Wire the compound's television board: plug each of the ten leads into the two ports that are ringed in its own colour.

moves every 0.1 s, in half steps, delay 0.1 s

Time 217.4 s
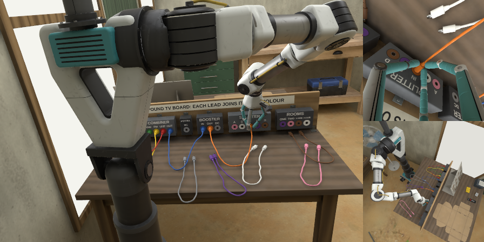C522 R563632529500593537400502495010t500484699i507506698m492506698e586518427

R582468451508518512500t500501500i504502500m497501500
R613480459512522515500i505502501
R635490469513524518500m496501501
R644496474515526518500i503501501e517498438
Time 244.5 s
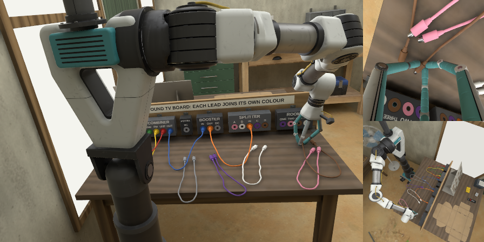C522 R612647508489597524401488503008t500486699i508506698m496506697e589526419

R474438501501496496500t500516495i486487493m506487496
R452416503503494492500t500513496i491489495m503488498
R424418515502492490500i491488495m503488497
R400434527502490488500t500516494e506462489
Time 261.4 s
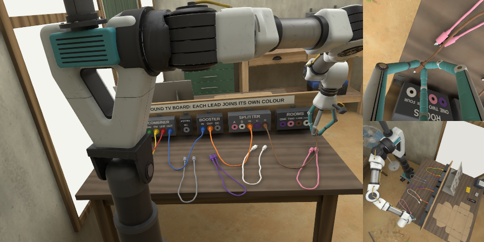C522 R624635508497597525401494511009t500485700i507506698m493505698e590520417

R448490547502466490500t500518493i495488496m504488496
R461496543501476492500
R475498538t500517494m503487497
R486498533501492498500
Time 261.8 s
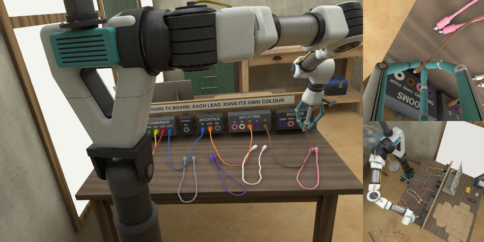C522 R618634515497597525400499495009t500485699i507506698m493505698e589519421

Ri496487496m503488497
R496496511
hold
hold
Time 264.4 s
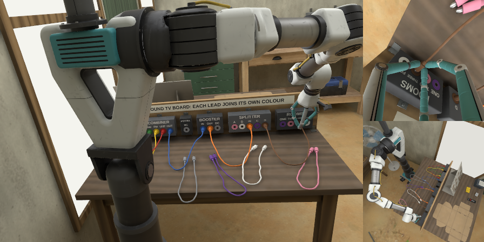C522 R617634524501591541400503495008t500486699i508505698m495506698e589520419

R491486524504506500500
R494488521
R496490511m512474489
R496492500
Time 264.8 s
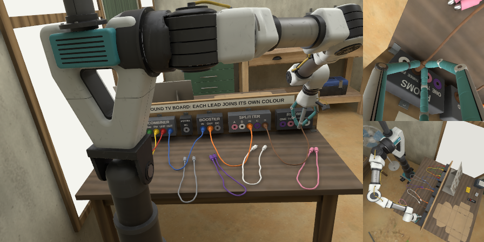C522 R617634525502591541400503498008t500486699i509505698m495505698e589520420

hold
R496494494
hold
Ri483477489m511475489
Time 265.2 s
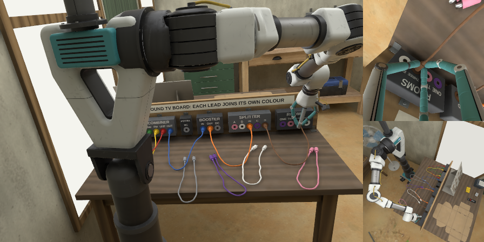C522 R617634525502591542400503497008t500485699i508505698m494505698e590520419

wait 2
Rt500516494i491489495m507490495
R497494497t500499500i500500501m501500500
R498494495i501500500m499500500
R496492492t500499500i501500500m498501500
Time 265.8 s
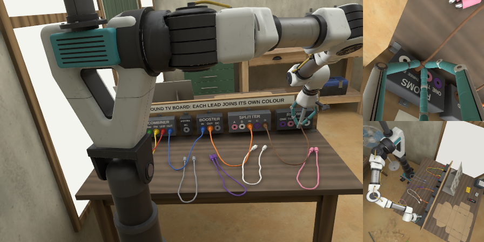C522 R617634525502590543400503497010t500484699i508506699m495505698e590520418

R497484486t500499500i502500499m497501500
R491474478498502499500t500501500i500499499m499500500
R476464461497510503500t500495500i506502500m494503501
R453462448493520508500t500494500i509504501m490505501
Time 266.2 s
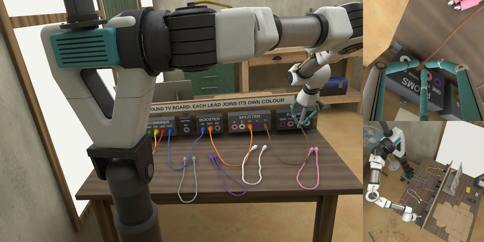C522 R617632524502590543400503498013t500483699i510506698m492506698e591519416

R421470443491530512500t500495500i508505501m490505501e515472448
R390482444488536515500i505503501
R369492451487540517500m497501500
R358498458487542517500
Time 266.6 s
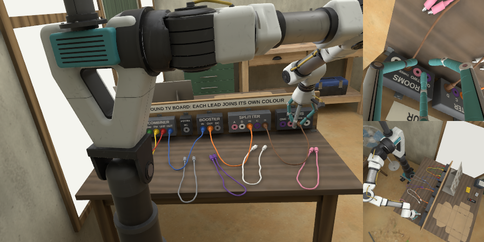C522 R608628516503592538401499510030t500477699i518511699m482511699e593515408

R358500462487544517500
R359502465487542517500
R373502470488538515500e497502514
R388502473489532513500e496504518
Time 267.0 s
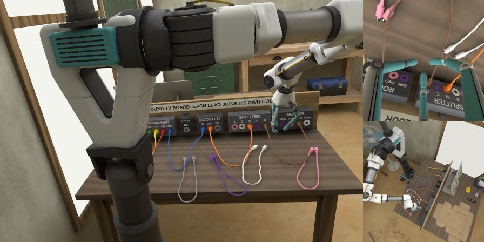C522 R586628509503595531406492533031t500477699i519511699m481511699e594515406

R414502479492526510500e496500516
R438500483493518508500
R462500488496512505500
R479498494
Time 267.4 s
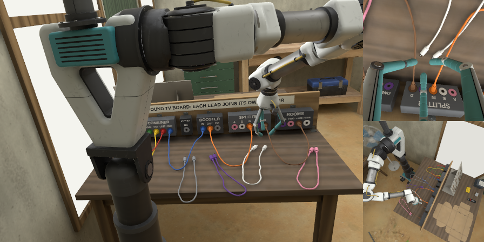C522 R571629505502597526413488548031t500477699i519511699m481511699e593516409

hold
hold
hold
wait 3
R500498500
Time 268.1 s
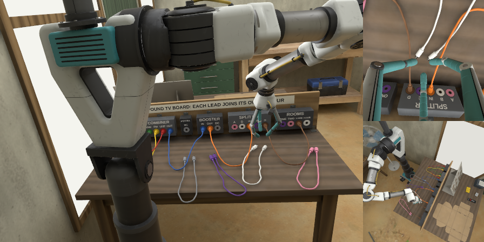C522 R569629505501597525414488550031t500477699i519511699m481511699e593516409

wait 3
R496498499
hold
hold
R497500497500492500500
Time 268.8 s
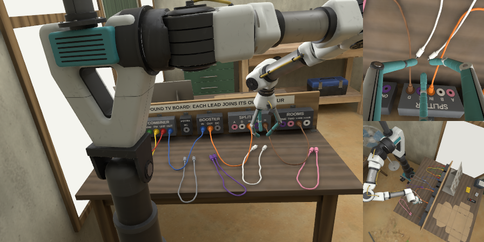C522 R569630505501597525414488550031t500477699i519511699m481511699e593516409

R497506497502484501500
R497530497502482501500
R497556497502484501500
R501576496500488500500
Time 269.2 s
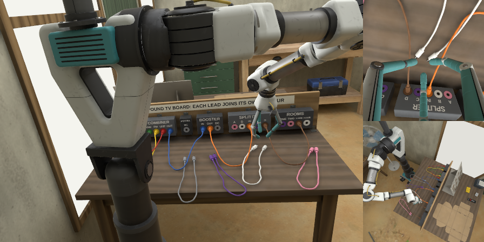C522 R569632505499597526411487544031t500477699i519511699m481511699e593516409

R508580496e493546514
R507570498
R503556497t500502500i498499500m502499500
R501536498t500504500i496497500m504498500
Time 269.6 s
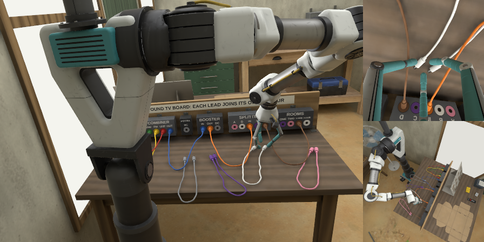C522 R570644505498597526409487540031t500477699i519511699m481511699e592522412

hold
R498508499t500504500i496497500m504498500
Rt500504500i496498500m504498500
Rm504498500
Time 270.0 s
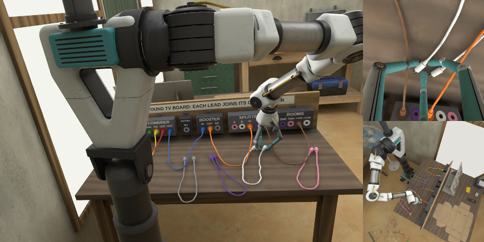C522 R571647505498597526409487540020t500483699i513508699m486508699e591525413

R496504499t500503500i497497500m504497500
R496504499t500498500i501500500m504497500
Rt500502500i497497499m504497499
Rt500510497i488492495m512492495
Rt500517494i479487491m520488490
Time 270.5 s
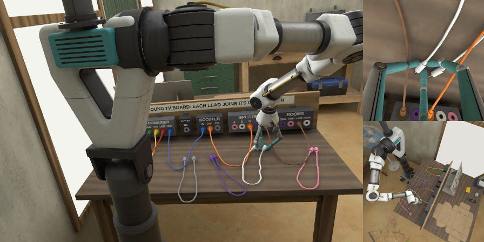C522 R570647505498597526409487540016t500483699i512507699m489507700e591525413

Rt500519493i478487490m522486489
R494494498t500518494m518487491
R494474498
R496442499500496500500m515487492
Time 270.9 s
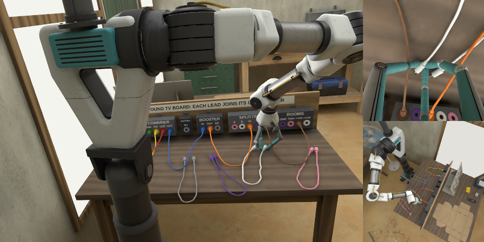C522 R571648505498597526409488540008t500485698i507506698m497506697e591525413

R498402499501488498500t500512496i487491494m509490495
R511380500500480494500t500512497i488491495m508491496
R539376504500474494500
R575398511499472491500
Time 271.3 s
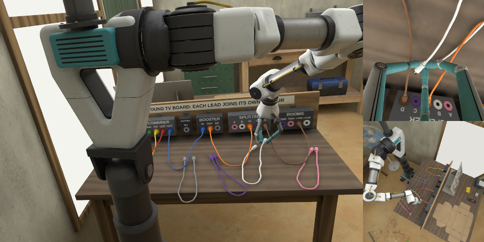C522 R571634505498596526407489534008t500485698i507506698m497506697e593518407

R609434517499470491500e504466489
R633466522501472492500
R647484524501472492500
R651494524501474492500
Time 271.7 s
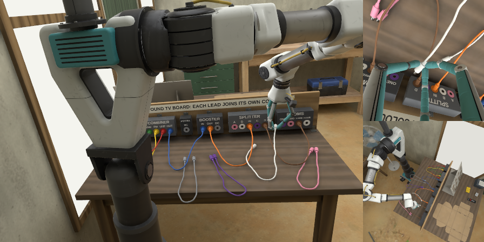C522 R585624507498597526403492521008t500485699i507506698m497506697e594514406

R654498523501472492500
R645512522501474492500
R628534522501474492500e479532569
R602552523501476492500t500514495i486490493m510490495e473544579
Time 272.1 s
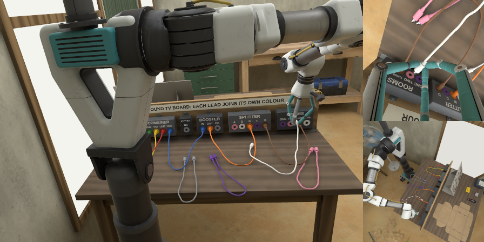C522 R612625512497597526400496505008t500485699i507506698m497506697e592516413

R575554523501482492500e471546579
R548544526500488494500t500516495i484489493m512489494
R526526527t500513496i488491495m509491496
R511512523501496496500
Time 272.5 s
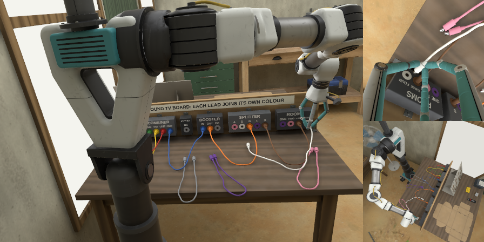C522 R624633516498597525400499496008t500485699i507506698m497506697e588522423

R503502516i488491494
hold
hold
R496496499
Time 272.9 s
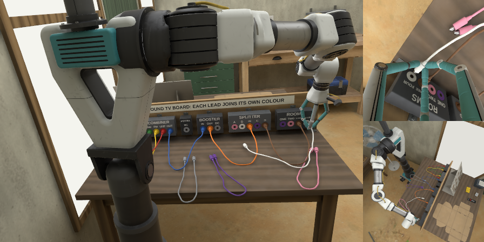C522 R625635519498597526400500495008t500485699i507506698m497506697e586524426

hold
hold
hold
hold
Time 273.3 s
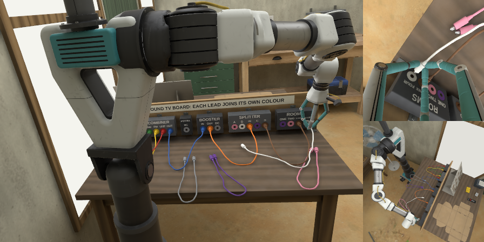C522 R625635519499597526400500495008t500485699i507506698m497506697e586524426

R495494496
hold
hold
hold
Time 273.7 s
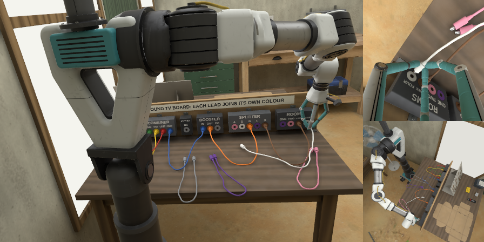C522 R625635519499597526400500495008t500485699i507506698m497506697e586523426

hold
R495494502498498499500
R493494508497498501500
R494494515
R496494518
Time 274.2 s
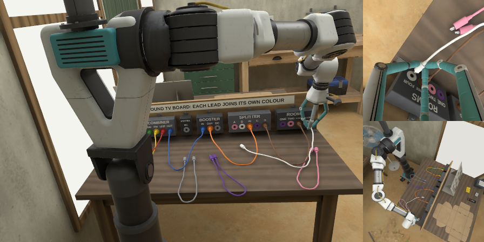C522 R625634519498597525400500494008t500485699i507506698m497506697e585524428

R498494516
R497494514505500498500
R497496508512500496500
R495496502521500495500
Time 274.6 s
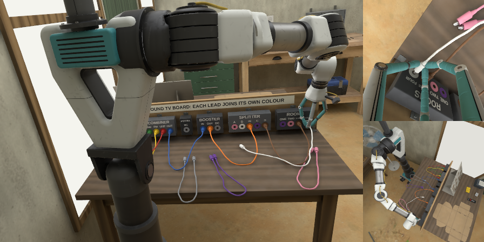C522 R625634522498597525400499494008t500485699i507506698m497506697e584525430

R496494499527500497500
R496494500529500496500t500514495i485489493m511490494
R495494502527500497500t500516495i483487492m513488493
R495492502520500497500t500518493i480486490m515487491e511498470
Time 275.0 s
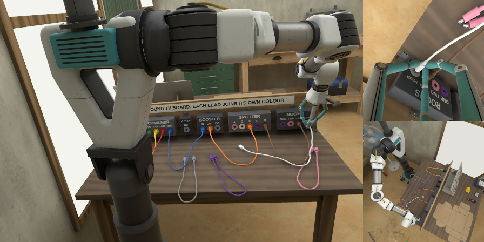C522 R626634523500593536400502494008t500485699i508506698m497506697e588524422

R494490504513500499500
Rt500518494
Rm514487492
hold
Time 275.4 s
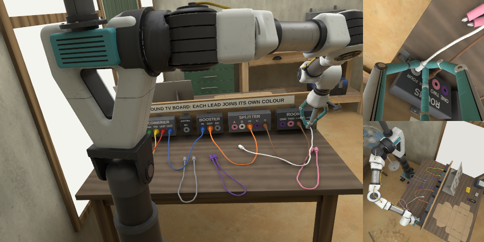C522 R626634523501590543400503494008t500485698i508506698m498506696e590523418

hold
R495492509503502499500t500524491i473482486m520482488
R495494513502504501500t500525490i471481484m522481486
hold
R494494511502504501500t500525490
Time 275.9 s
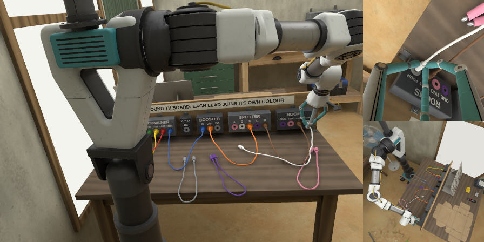C522 R626634523501590543400503496007t500486698i508506698m499506696e589524418

R494492504
R496494500
R496494500
R496494500501500498500
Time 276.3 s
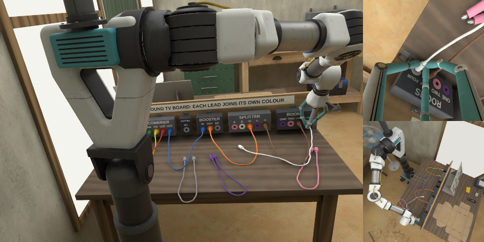C522 R625634523501590544400503497007t500486698i508506698m499506696e590523418

hold
hold
hold
hold
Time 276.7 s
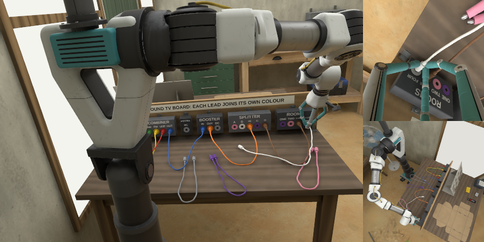C522 R625634523502590543400503497007t500486698i508506698m499506696e590523418

R495492507500500500500
R495490513498502499500i470482483m521480486
R493488519498504499500
R494486523500506500500
R494488523
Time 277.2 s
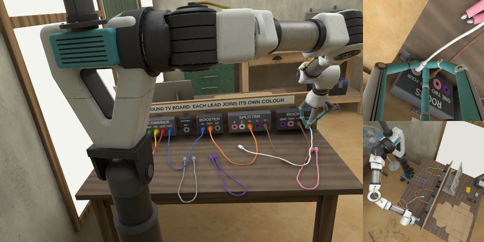C522 R625634523502591542400503498007t500486698i508506698m499507696e589523419

hold
R497492509i470482484m519478487
R496494500
R496494499
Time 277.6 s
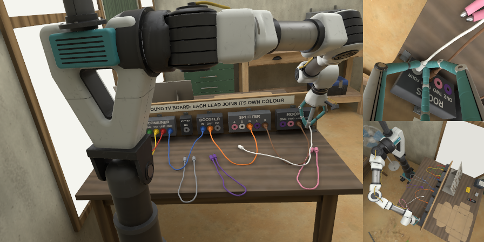C522 R625634524503591542400503500008t500486698i509506698m500507696e589523420

Ri468481483
hold
hold
R497492509504502500500
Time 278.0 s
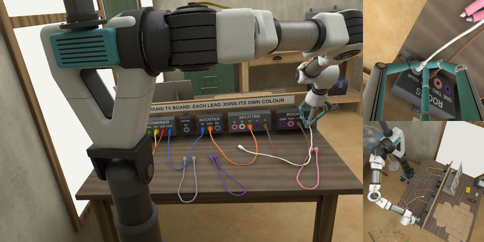C522 R625634524503591542400503500007t500486698i508506698m499506696e589523419

R496492518505504498500
R494490523507506498500
R494488528t501524491i469482484
R494488528t501524491m518477487
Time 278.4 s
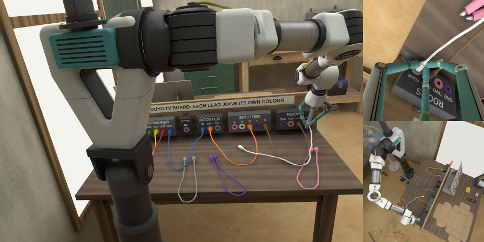C522 R625634524504590543400503502008t500486698i509506698m500507696e589523419

R495488524t500525490i469482484m521481486
R496492511
R496496492
R497498490503500499500
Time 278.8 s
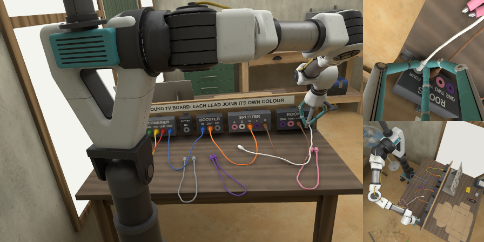C522 R626634525504590544400503503008t500486698i509505698m501507696e589524419

hold
hold
R496496494t500522492i473484487m517483489
Rt500517494i479488490m511486492
hold
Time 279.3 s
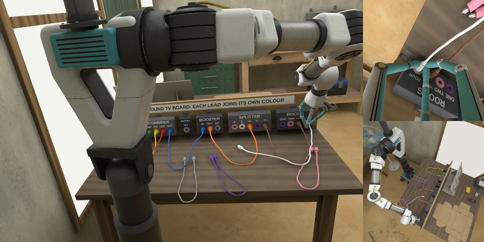C522 R626634525504589545400503503008t500486698i509505698m500507696e590523418

Rt500513496i485491494m509489495
Rt500504499i495497498m504496498
R496496494t500499500i501500500m501500500
R496496492t500499500i501500500m499501500
R496494492t500498500i502500500m499501500
R494484487t500498500i502501500m499501500
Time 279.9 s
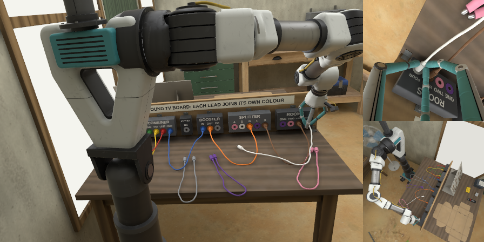C522 R626634524504589545400503503011t500484698i510507699m499508697e590523417

R489472479500498500500
R471460464497492501500t500495500i507503500m489503501e515474461
R448456451495486502500t500495501i507503501m486503502
R411462452490480503500t500497501i506503501m487502502
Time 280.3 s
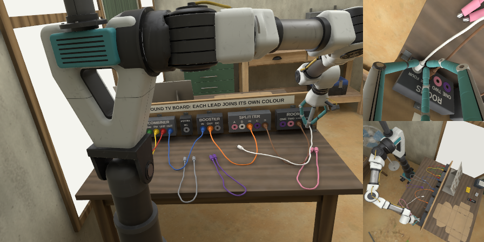C522 R625631521504589545400503502016t500481698i513508699m495509697e591521413

R381474458488476504500m493501502
R360486469488472504500m496500501
R351492475486472503500e502486494
R346496479485470505500i501500500
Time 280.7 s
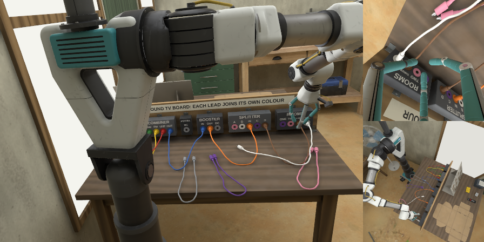C522 R606627514497592539401501489030t500478699i519511700m482511700e594517405

R346496479485470505500
R345496481487472506500
R345496481487472506500
R345496481487472506500e493494530
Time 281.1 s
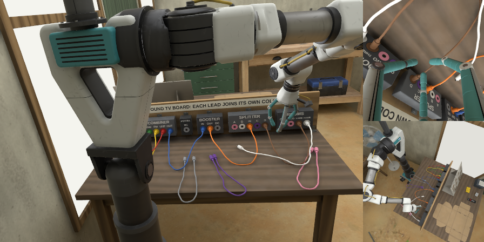C522 R586627511490594532403498476031t500478699i519511700m481511700e594516406

R347496482487470506500e490492545
R350504485485470505500
R354516491485470505500
R377534504488472504500
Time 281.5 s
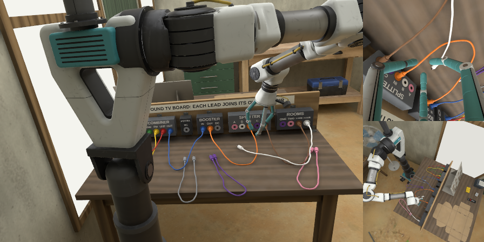C522 R562627508483596523408493461031t500478699i519511700m481511700e592515412

R405550516488476504500
R435552519492482504500
R457544518495488502500
R475526510
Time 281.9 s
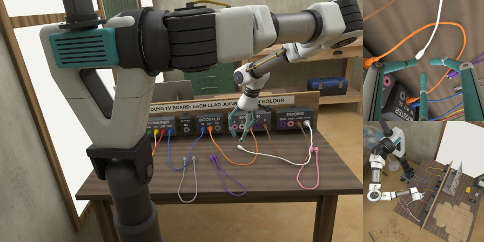C522 R545634509479597514414489450031t500478699i519511700m481511700e588517424

R486512503497496501500
hold
hold
hold
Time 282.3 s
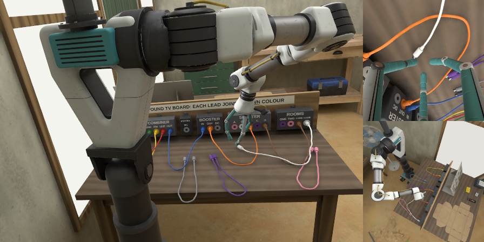C522 R542638510477597512416487447031t500478699i519511700m481511700e586519428

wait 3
R500498500
R500500500
hold
hold
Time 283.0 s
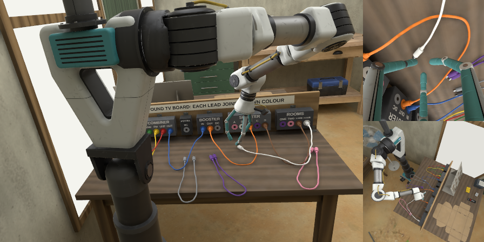C522 R542638511477597512416487447031t500478699i519511700m481511700e586520428

hold
R507506498
R517518495503498499500
R524532494503496499500
R526542493e497518501
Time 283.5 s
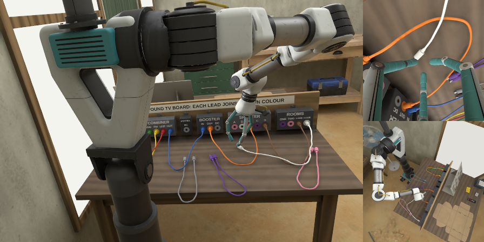C522 R544640511477597512416487447031t500478699i519511700m481511700e586520428

R519540494
R510534497t500502500i497499500m503498500
R503522499t500505500i495498500m504497500
Rm504497500
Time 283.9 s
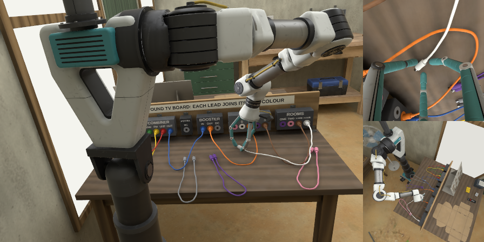C522 R547646510477597512417487446026t500480699i517510700m483509700e585523429

R498504499t500505500i496497500m505497500
Rt500505500i496497500m505498500
Rt500505500i496497500m505498500
Rt500503499i496497499m504498499
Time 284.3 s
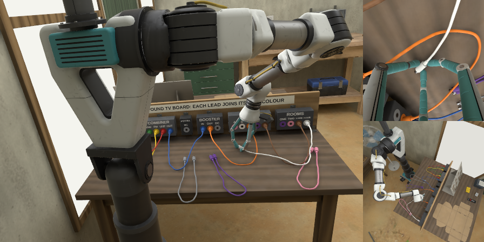C522 R547647510477597512417488446017t500485700i513508700m488508700e585523429

Rt500510496i488492495m512492495
Rt500517493i479487490m520486490
Rt500519492i478486489m521485489
Rt500519493i481486491m516485491
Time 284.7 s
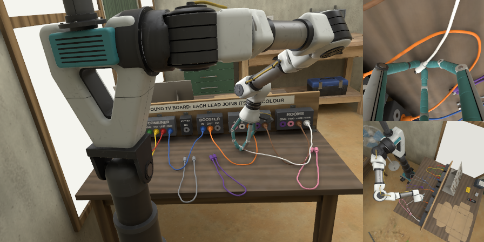C522 R547647510477597512417488446010t500486699i509507698m494507698e585524429

Rt500513495i489490495m507489496
R496490499t500512496i490490495m506488496
R497476497t500514495
R499458497505508498500i490490495m506488496
